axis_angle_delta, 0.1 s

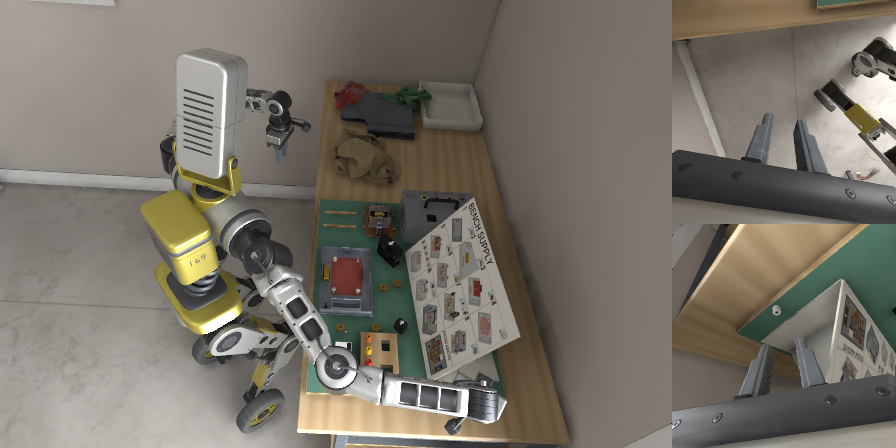R 299 -707 929, 49 18 -85, -33 94 1, 28. L 383 212 965, 0 0 -100, -86 -50 0, 25. Base. Camera -249 -765 1988, 44 47 -76, 77 -63 5

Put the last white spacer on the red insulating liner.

right position: 0.0 -0.2 -4.2; rotation: -0.97 -0.01 -0.24 0.6
left position: 0.0 0.0 0.0
